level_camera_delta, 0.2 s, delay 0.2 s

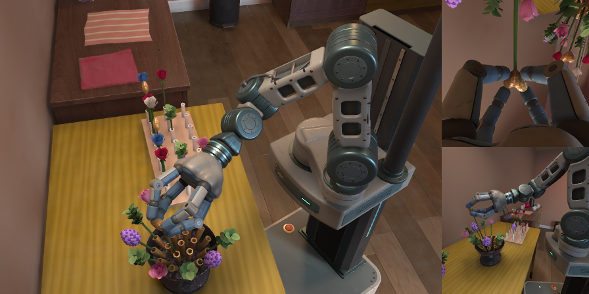R -109 719 504, -60 29 -75, 50 -60 -63, 30, tips 0 -24 157, 24 0 157, 0 25 157, -25 0 157. Base. Camera 1847, 0 71 70, 100 0 0

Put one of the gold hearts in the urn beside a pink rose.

R501511507499500500484t500507497i491498496m499493497r511498495
